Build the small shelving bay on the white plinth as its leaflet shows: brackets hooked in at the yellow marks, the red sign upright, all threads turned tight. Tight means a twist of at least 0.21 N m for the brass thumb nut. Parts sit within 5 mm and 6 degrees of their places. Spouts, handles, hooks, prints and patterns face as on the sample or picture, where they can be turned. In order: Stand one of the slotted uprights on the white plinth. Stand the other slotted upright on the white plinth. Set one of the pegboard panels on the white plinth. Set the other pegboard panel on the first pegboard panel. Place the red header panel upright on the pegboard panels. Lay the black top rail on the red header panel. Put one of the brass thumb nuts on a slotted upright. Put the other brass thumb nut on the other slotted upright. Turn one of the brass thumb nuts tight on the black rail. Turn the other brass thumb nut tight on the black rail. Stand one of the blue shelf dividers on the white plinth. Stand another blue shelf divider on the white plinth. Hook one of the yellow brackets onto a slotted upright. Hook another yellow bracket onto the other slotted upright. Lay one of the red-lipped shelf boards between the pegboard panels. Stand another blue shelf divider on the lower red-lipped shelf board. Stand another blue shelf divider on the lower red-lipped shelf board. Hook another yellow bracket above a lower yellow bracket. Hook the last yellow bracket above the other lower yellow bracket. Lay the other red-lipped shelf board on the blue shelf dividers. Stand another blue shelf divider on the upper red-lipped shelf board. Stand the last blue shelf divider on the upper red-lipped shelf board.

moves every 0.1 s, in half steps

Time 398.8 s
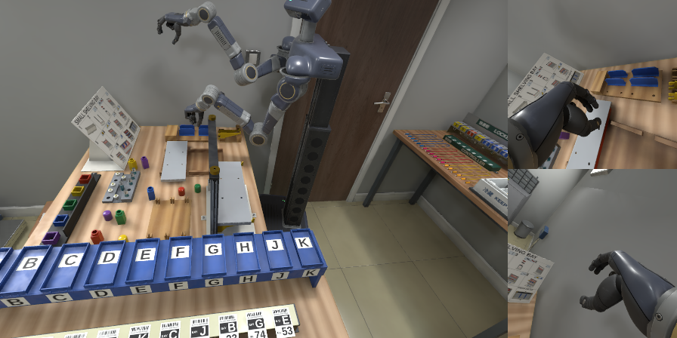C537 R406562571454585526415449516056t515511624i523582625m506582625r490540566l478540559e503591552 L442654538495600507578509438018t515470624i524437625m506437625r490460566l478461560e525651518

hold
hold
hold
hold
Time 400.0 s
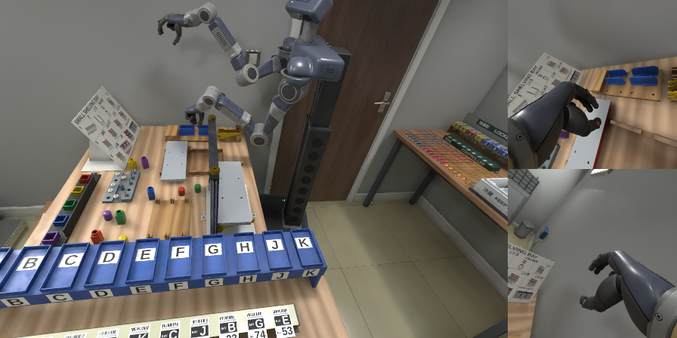C537 R406563571454585526415449516056t515511624i523582625m506582625r490540566l478540559e503592553 L442655537494600507578509439018t515470624i524437625m506437625r490460566l478461560e525652518

R504500500
hold
hold
L502500501
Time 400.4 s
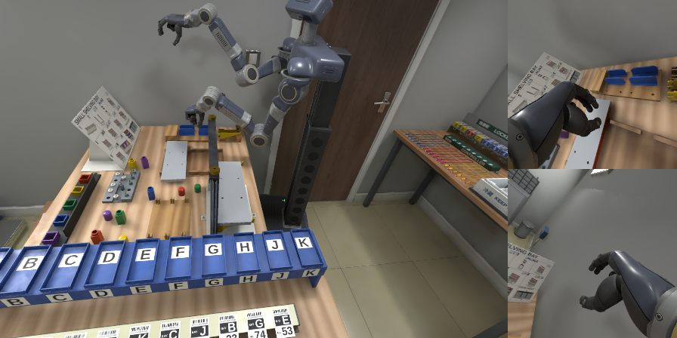C537 R407564571454585526416449516056t515511624i523582625m506582625r490540566l478540559e503592553 L442655538494600507578509439018t515470624i524437625m506437625r490460566l478461560e525652518

hold
L495502511499504502500
L487504525498510503500
L477508544495518504500
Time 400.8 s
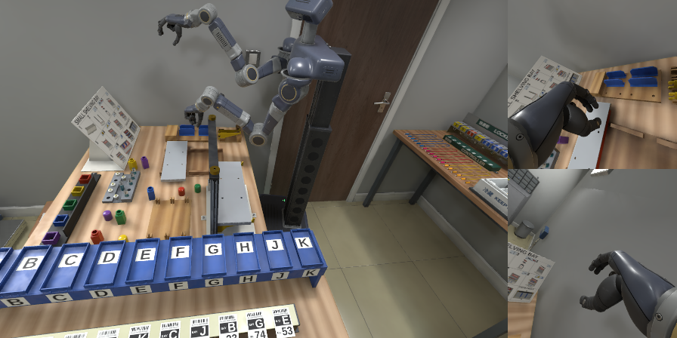C537 R407564571454585526415449516056t515511624i523582625m506582625r490540566l478540559e503593553 L440656541493600506575509434018t515470624i524437625m506437625r490460566l478461560e524652518

L469514561493524507500
L464518572492528509500
L464522579492530509500
R503498502 L465524585493532512500
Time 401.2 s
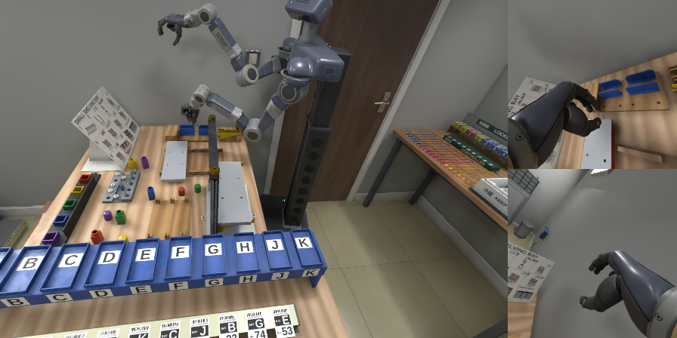C537 R407564571454585526415449516056t515511624i523582625m506582625r490540566l478540559e503593553 L431661557488599502558508419018t515470624i524437625m506437625r490460566l478461560e518648522

L469526587493532512500
L471530586493530512500
L471532586491530514500
L473534584490530512500
